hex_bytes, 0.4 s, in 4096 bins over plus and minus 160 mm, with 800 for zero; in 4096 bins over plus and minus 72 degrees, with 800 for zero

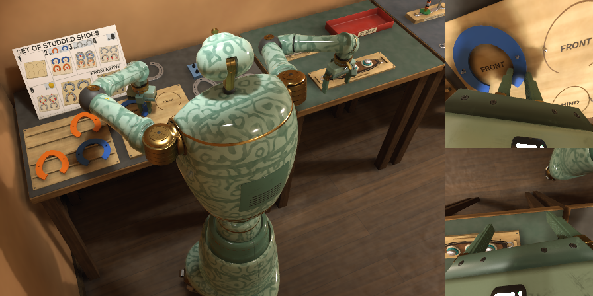R 456 1193 1332, 0 100 0, -86 0 -51, 110. L -341 1280 1285, 0 100 -1, 100 -1 -10, 25. Base. Camera 1303, -1 77 64, 100 1 0

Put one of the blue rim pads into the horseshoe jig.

8008008008008008000007FB7F6816800800800A8C800800800
